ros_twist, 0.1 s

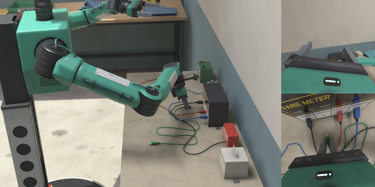R 677 -35 48, 33 -5 -94, -16 -99 -1, 13. L 563 195 480, 88 -47 -7, -47 -87 -12, 110. Camera 198 -1704 993, 13 88 -45, 99 -17 -4

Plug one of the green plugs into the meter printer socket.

right_twist: {linear: {x: 0.007, y: -0.002, z: 0.002}, angular: {x: 0.00, y: 0.00, z: 0.00}}
right_gripper: {position: 0.000}
left_twist: {linear: {x: 0.000, y: 0.000, z: 0.000}, angular: {x: 0.00, y: 0.00, z: 0.00}}
left_gripper: {position: 0.110}
